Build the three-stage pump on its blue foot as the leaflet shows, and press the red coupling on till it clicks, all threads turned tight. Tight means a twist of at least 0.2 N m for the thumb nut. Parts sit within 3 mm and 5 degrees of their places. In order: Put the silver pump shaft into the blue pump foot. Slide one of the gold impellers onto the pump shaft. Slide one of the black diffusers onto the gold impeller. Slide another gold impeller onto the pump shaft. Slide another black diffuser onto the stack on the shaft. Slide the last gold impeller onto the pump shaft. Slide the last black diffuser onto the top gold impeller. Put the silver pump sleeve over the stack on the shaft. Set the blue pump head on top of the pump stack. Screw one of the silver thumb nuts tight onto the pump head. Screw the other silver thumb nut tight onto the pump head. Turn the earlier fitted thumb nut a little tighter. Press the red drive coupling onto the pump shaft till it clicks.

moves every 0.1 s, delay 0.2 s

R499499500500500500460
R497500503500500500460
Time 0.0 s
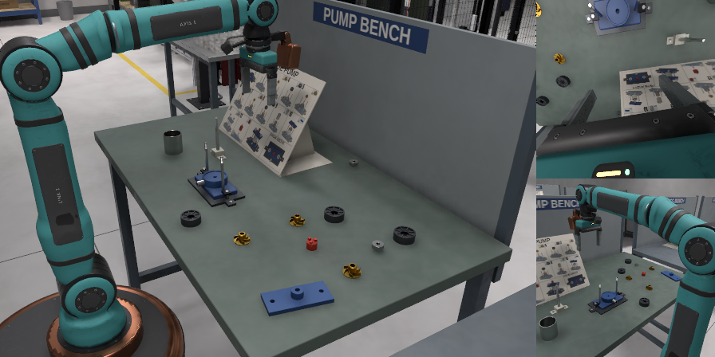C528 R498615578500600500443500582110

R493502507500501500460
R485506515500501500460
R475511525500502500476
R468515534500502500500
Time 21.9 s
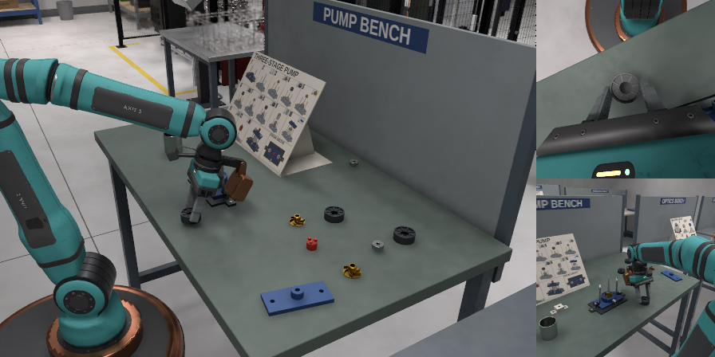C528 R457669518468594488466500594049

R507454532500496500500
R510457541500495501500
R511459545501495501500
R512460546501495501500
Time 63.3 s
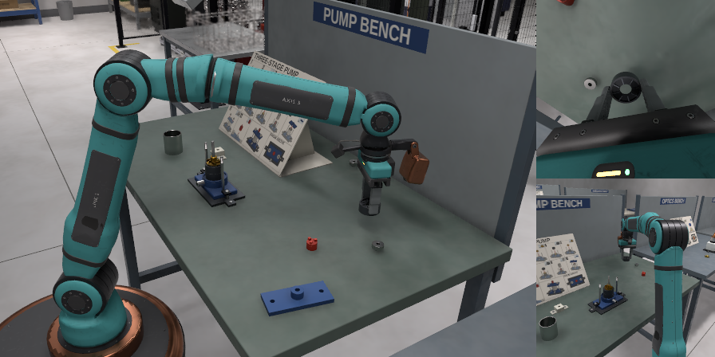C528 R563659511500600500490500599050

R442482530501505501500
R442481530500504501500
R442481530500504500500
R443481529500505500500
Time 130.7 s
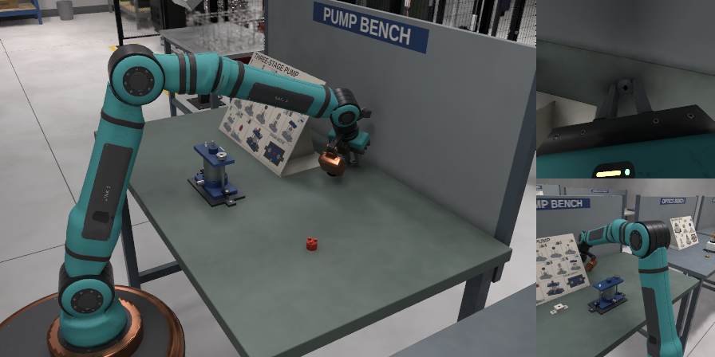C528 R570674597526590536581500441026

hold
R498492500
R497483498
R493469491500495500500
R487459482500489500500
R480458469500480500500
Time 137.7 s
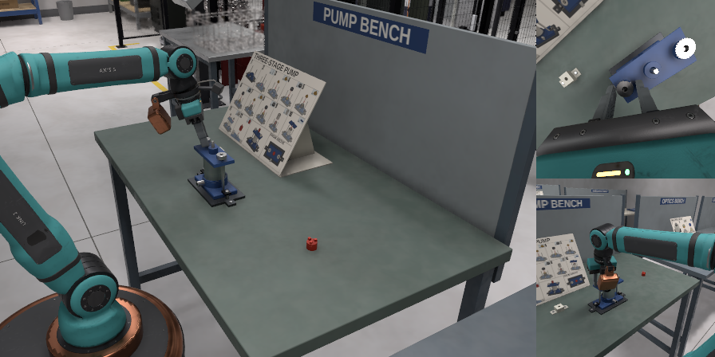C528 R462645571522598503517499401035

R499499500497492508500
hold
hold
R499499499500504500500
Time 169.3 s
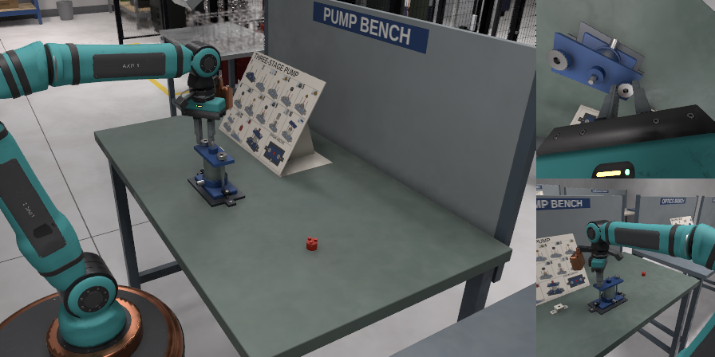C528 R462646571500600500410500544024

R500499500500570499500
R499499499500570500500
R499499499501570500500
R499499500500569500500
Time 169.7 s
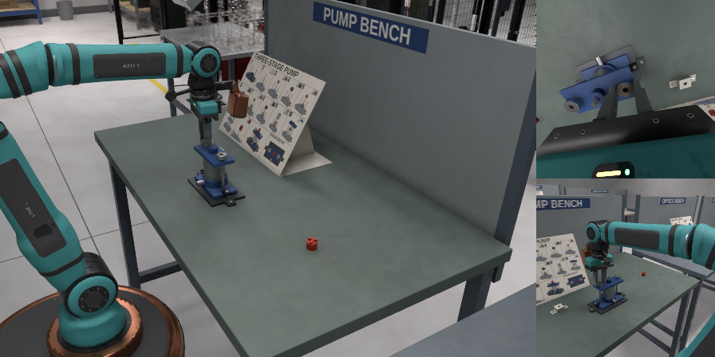C528 R462646572500600500471500596027

R499499500500569500500
R499499500500569500500
R499499500500569500500
R500499500500569500500
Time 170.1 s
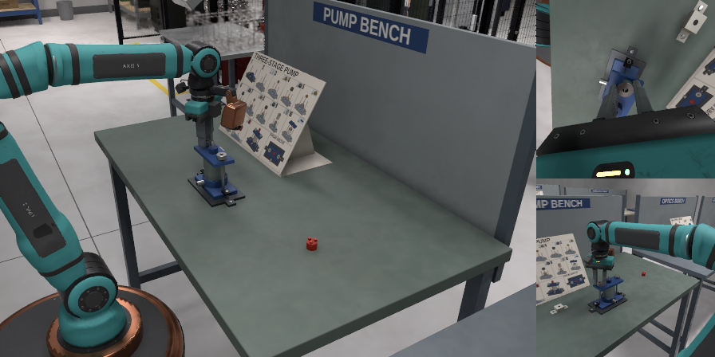C528 R462646571500600500552500585027

R500499500500558500500
R500499500500537500500
hold
hold
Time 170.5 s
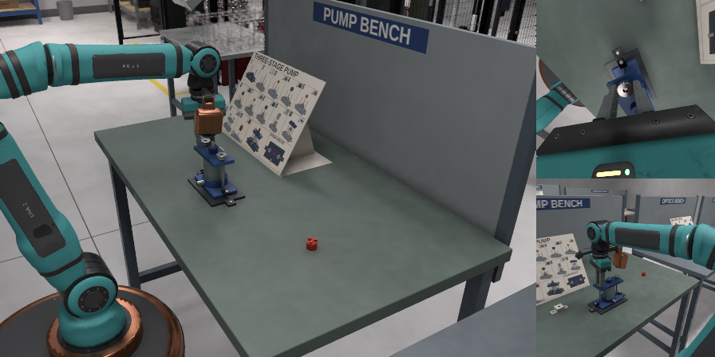C528 R462646571500600500598500521027

hold
hold
R500499500500523500500
R500499500500542500500
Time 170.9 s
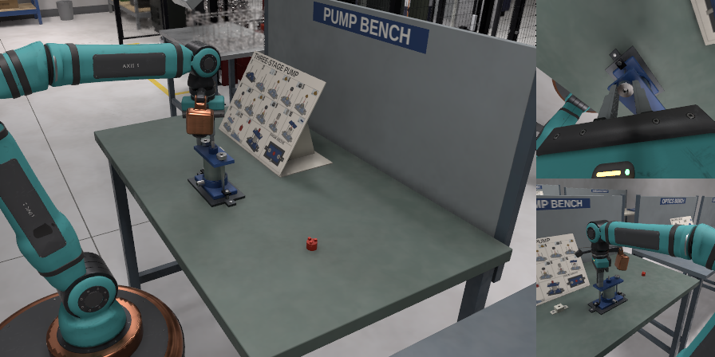C528 R462646571500600500600500506025

R500499499500540500500
R500499499500523500500
hold
hold
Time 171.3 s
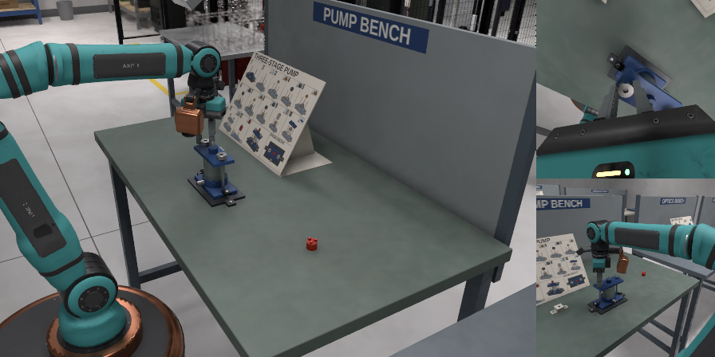C528 R462646572500600500596500472026

hold
R500499499500501499514
hold
hold
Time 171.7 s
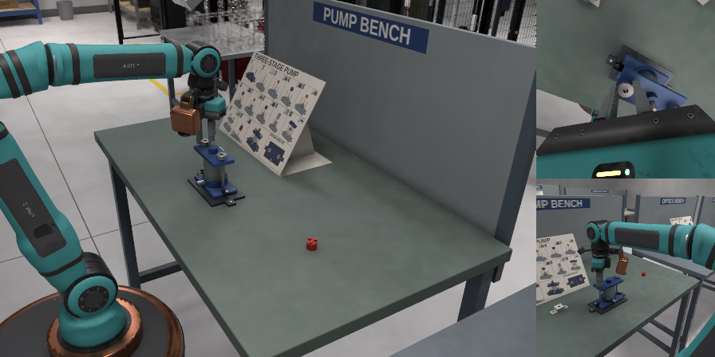C528 R462646572500600500594500466026

R499499499500500500500
R499498500
R499491500
R499483499500498500500
R500474496500487500500
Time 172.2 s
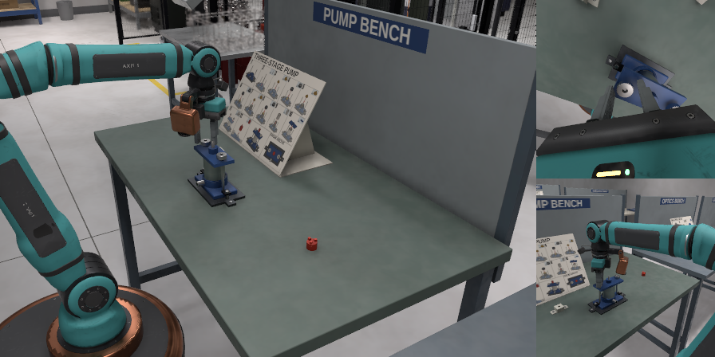C528 R462646571500600500594500465040

R502469493500474500500
R505476490500459500500
R507486487500448500500
R507495485500441500500
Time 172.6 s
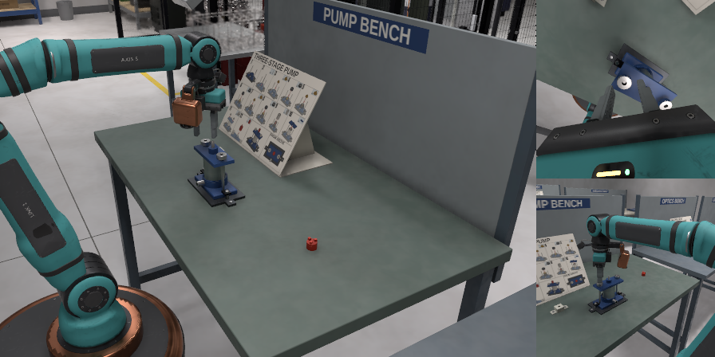C528 R462638571500600500598500478040

R507498485500439500500
R507498485500439499500
R508499485500439499500
R508499485500439499500
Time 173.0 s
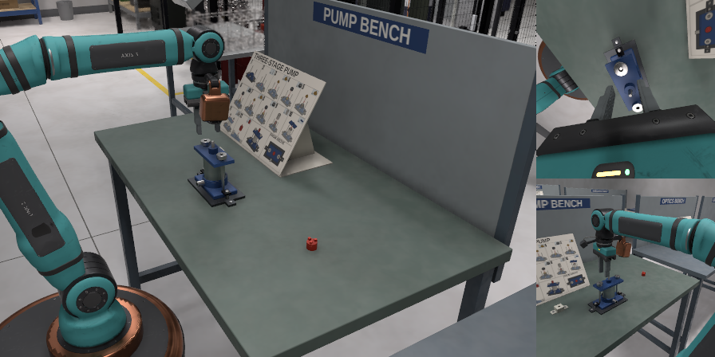C528 R465635566500600500590500544040

R507499484500439500500
R507499485500439500500
R507499484500439500500
R507499485500439499500
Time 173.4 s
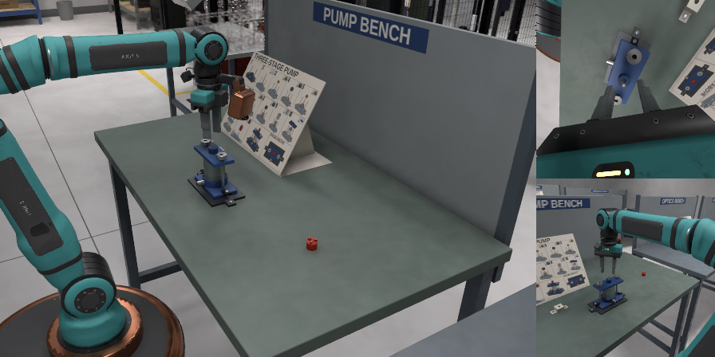C528 R468635561500600500535500594040

R508499484500439499500
R507499485500439499500
R508500485500439500500
R507501486500441500500
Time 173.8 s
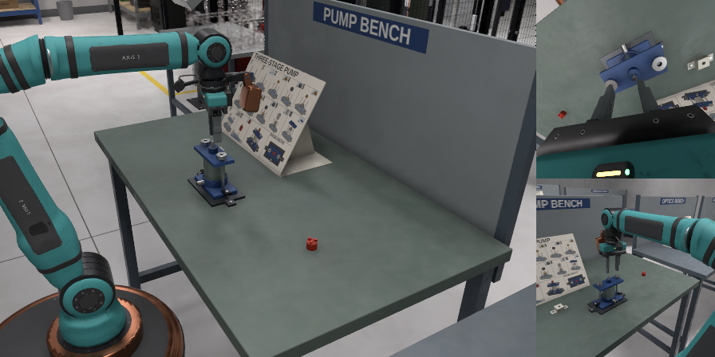C528 R471635556500600500462500592040

R506505487500445500500
R504514490500452500500
R503523493500459500500
R501527496500470500500
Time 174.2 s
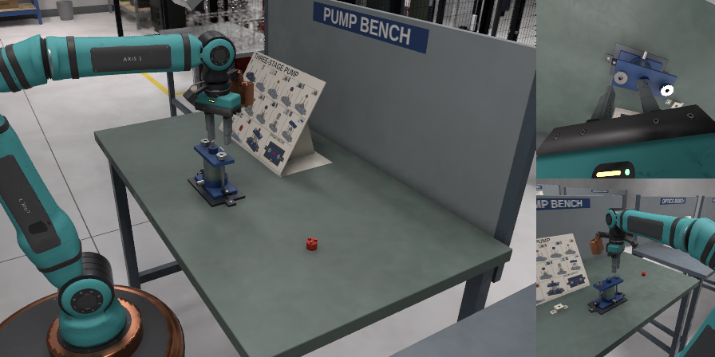C528 R474636551500600500410500544040

R500524498500480500460
R499514499
R499506499500496500500
hold
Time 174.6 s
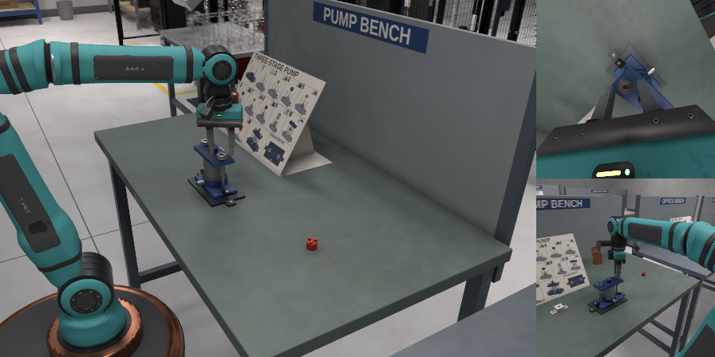C528 R475644549500600500400500503034

R499503499500504500500
R499503499500523500500
R499503499500546500500
R499503500500562500500
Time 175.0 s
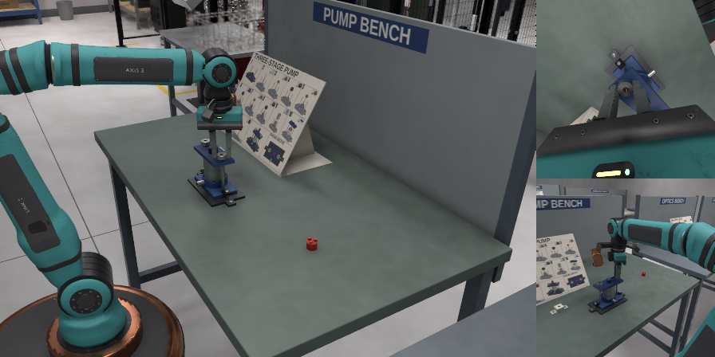C528 R475645549500600500400500501026

R499502500500568500500
R500502500500569500500
R500502500500570500500
R500502500500570500500
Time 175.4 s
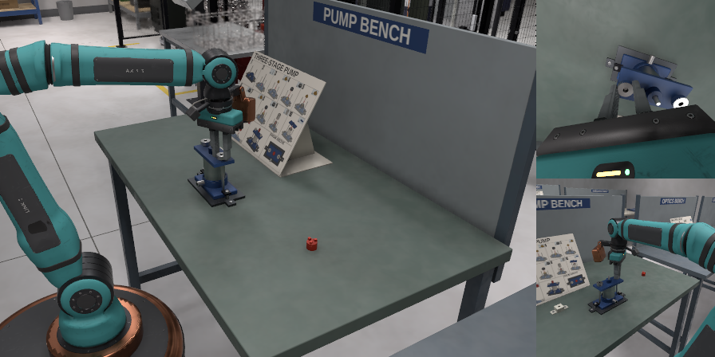C528 R475645549500600500420500559024

R500502500500570500500
R500501500500570500500
R499501500500570500500
R499501500500571500500
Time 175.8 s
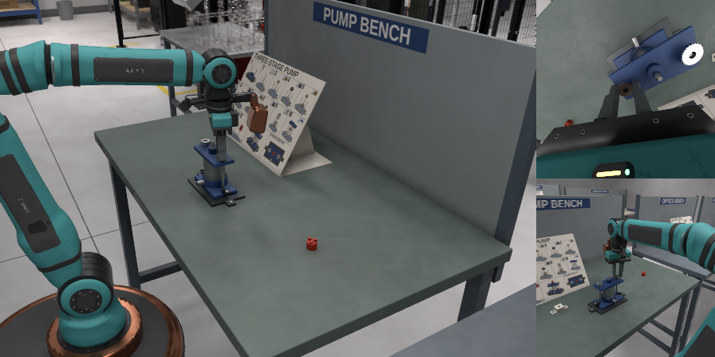C528 R475645549500600500490500599024

R499501500500571500500
R499501500500571500500
R499500500500571500500
R499500500500570500500
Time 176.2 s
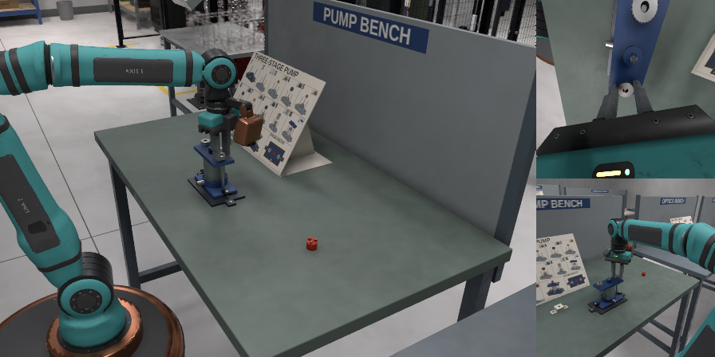C528 R475646549500600500574500567026

R500500499500566500500
R500500499500546501500
R499499499500524500500
R499499500500508500500
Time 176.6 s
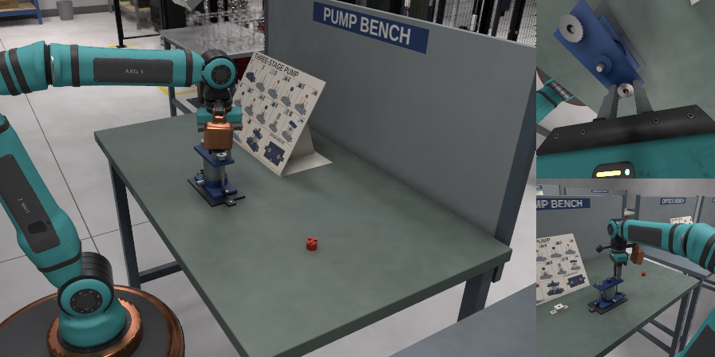C528 R475646549500600500600500500027

hold
hold
R499499500500524500500
R499499500500543500500
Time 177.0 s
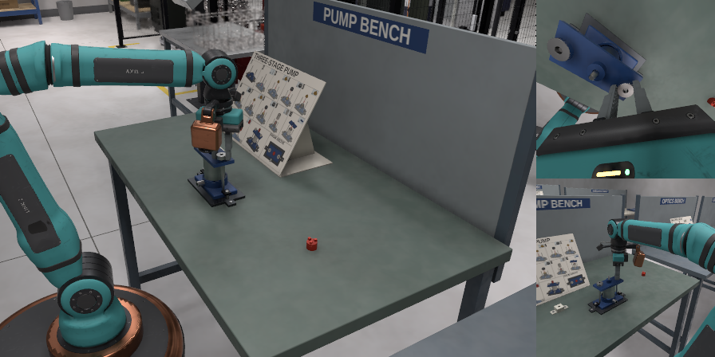C528 R475646549500600500598500479026

R499499499500541500500
R499499499
hold
hold
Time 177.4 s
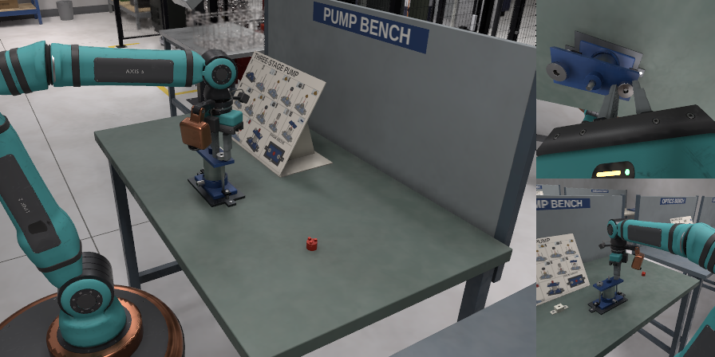C528 R475646549500600500584500446025

hold
R499499499500502500513
hold
hold
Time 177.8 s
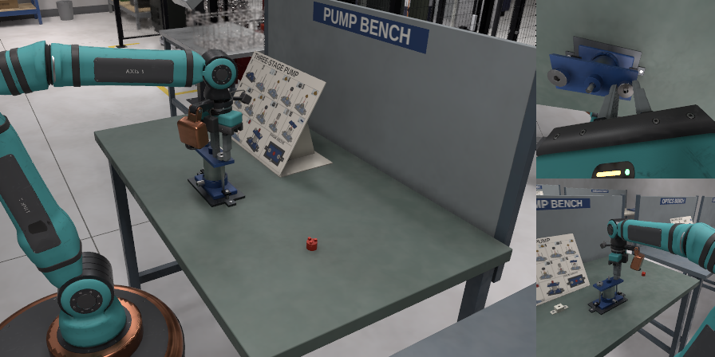C528 R475646549500600500582500442033

hold
R499495500
R499489500
R504482495500499500500
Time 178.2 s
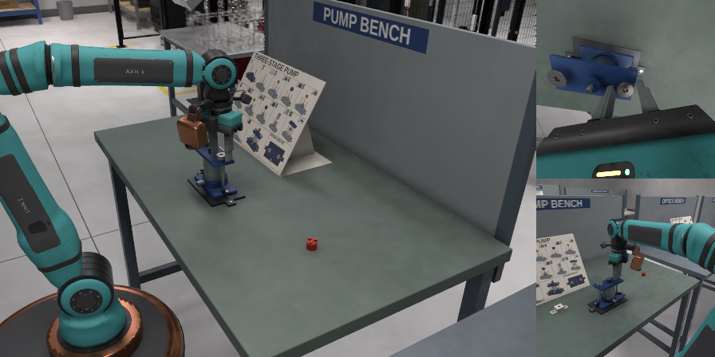C528 R475646549500600500581500441038

R512478487500498500500
R522484475500496500507
R532496465500494500500
R538509458500493500500
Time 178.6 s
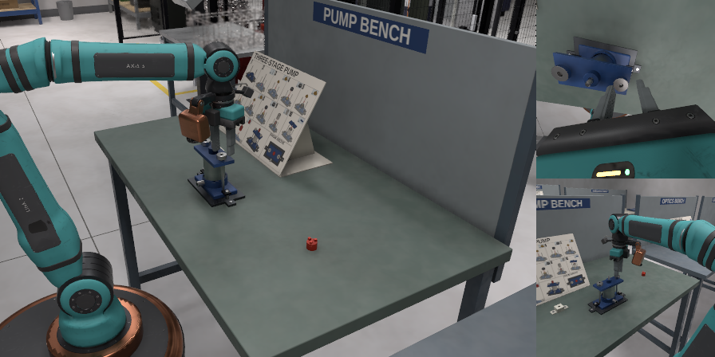C528 R477640546500600500582500442038

R541515455500493500500
R542517454500493499500
R541516454500492499500
R542517454499492499500
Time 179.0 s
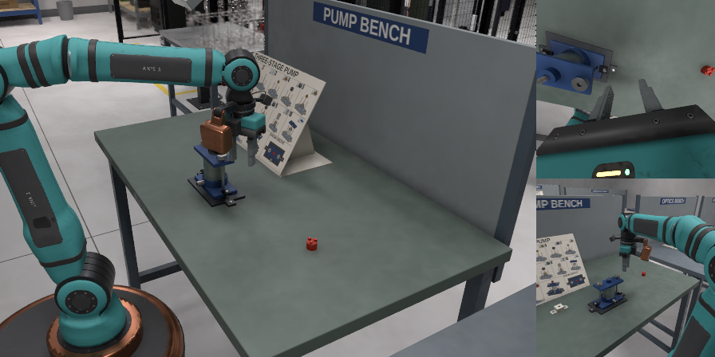C528 R491643532499600501586501449045

R541516454499492500500
R542517454499493500500
R541517454499493500500
R542517455499493499500
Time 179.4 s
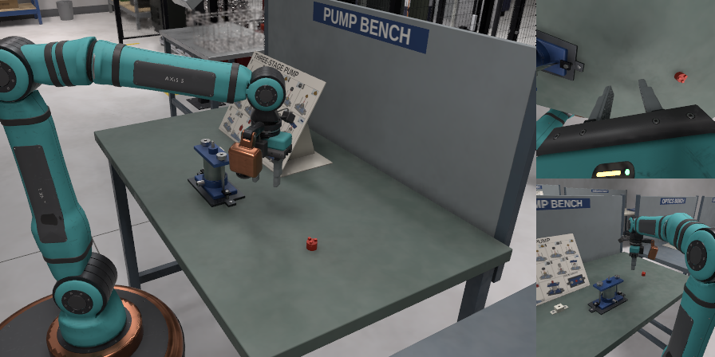C528 R506649516499600501591501458045

R542517455499492499500
R540517457499492499500
R537520460499493499500
R528520469499495499500
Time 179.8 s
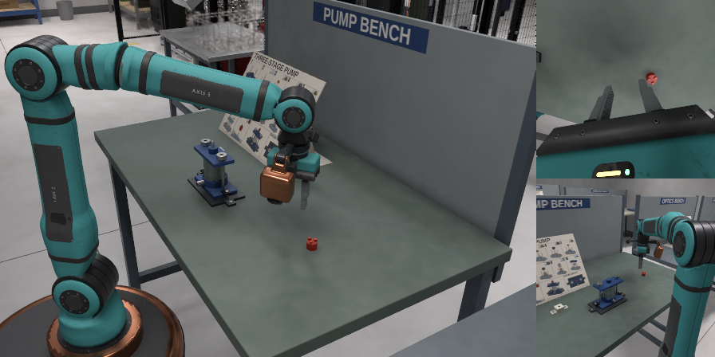C528 R521655501499600501594501467045

R516520481
R506515492
R501509498
hold
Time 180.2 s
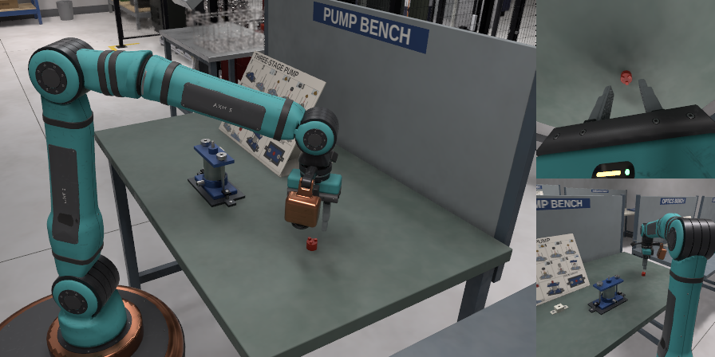C528 R530662490500600500596500472045

hold
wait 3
R498498501
hold
hold
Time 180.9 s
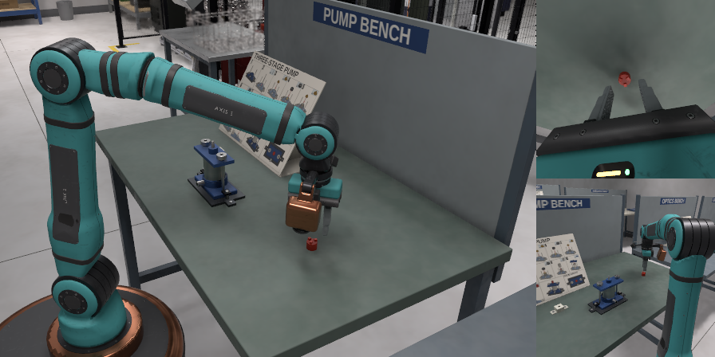C528 R531664490500600500596500472045

hold
R498504500
R498511501
R498518501
R498522501
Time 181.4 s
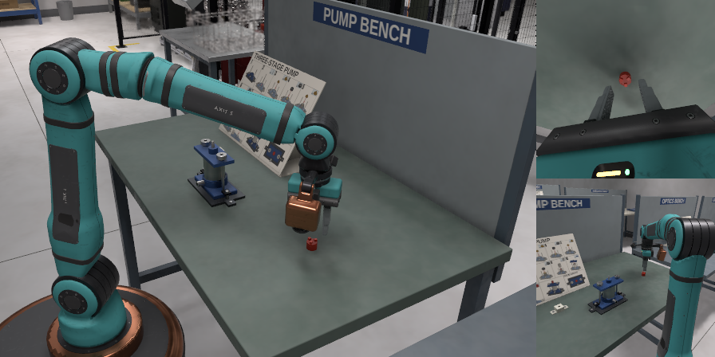C528 R530664490500600500596500472045

R498520500
R498517500
R499510500
hold
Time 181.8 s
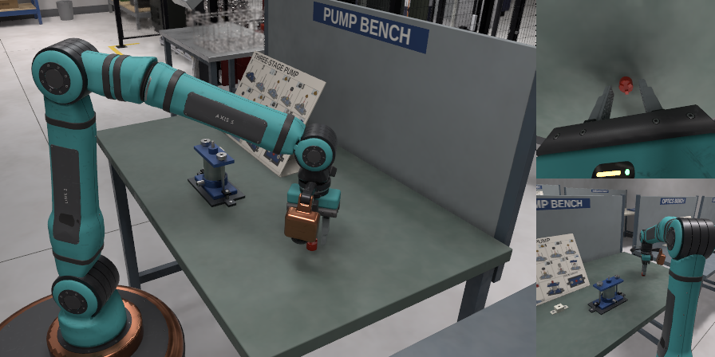C528 R530672491500600500596500472045

hold
R499499500500500500460
R499499500500500500460
R499499500500500500460
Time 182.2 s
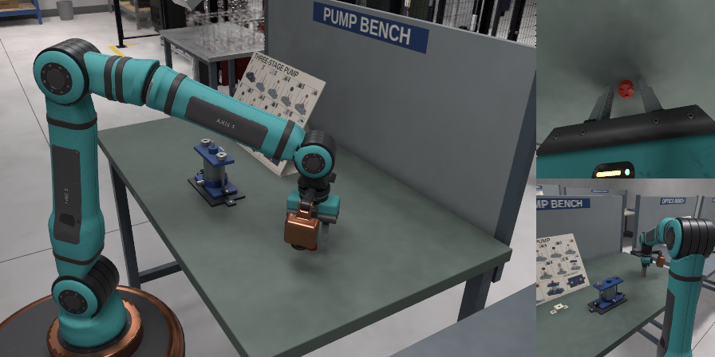C528 R530675490500600500596500472045

R499498500500500500476
hold
hold
hold
hold
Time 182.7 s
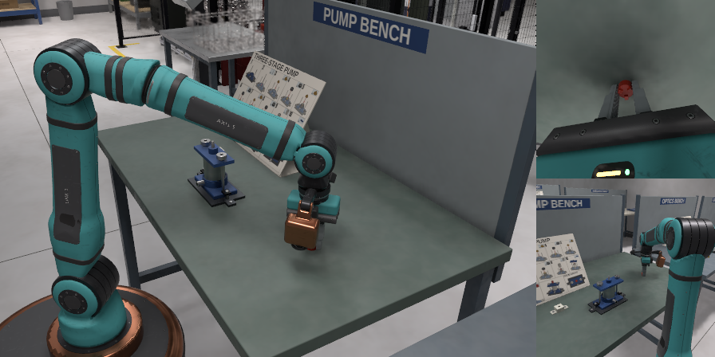C528 R530674490500600500596500472024

hold
R498492501
R497484502500499500500
R490473510
R481466520500497500500
R471465532500496500500
R464469540500495500500
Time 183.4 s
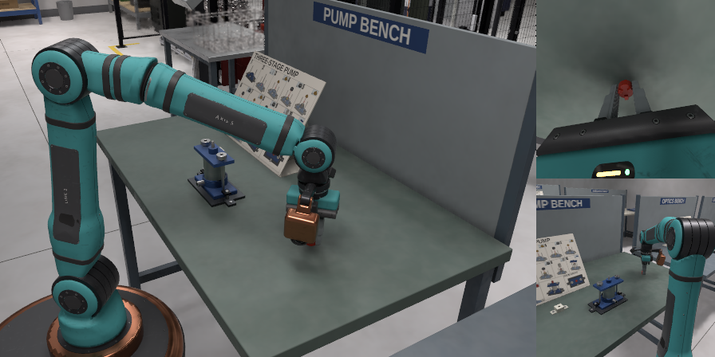C528 R528669492500600500596500473024

R461472544501495500500
R460473545501495500500
R459474545501495500500
R459474545500495500500
